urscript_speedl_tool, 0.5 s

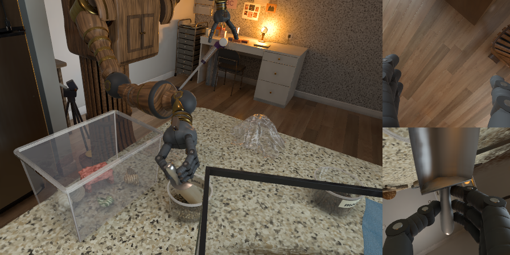R -4 412 484, -4 39 -92, 96 -25 -14, 12, tips 0 -15 144, 23 14 146, 0 14 146, -23 15 146. L 202 275 1491, 19 97 -17, -98 18 -7, 126, tips 0 76 145, 23 -74 147, 0 -74 147, -23 -74 147. Camera 585, 4 50 86, 100 -8 0

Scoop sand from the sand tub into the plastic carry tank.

speedl(in_tool([-0.013, -0.067, 0.088, 0.02, 0.78, 0.55]), a=5) # right
rq_move(255) # right
set_thumb([0.000, 0.000, 0.000]) # right
set_index([0.000, 0.000, 0.000]) # right
set_middle([0.000, 0.000, 0.000]) # right
set_ring([0.000, 0.000, 0.000]) # right
speedl(in_tool([0.001, -0.001, 0.000, 0.00, 0.00, 0.00]), a=5) # left
rq_move(0) # left
set_thumb([0.000, 0.000, 0.000]) # left
set_index([0.000, 0.000, 0.000]) # left
set_middle([0.000, 0.000, 0.000]) # left
set_ring([0.000, 0.000, 0.000]) # left
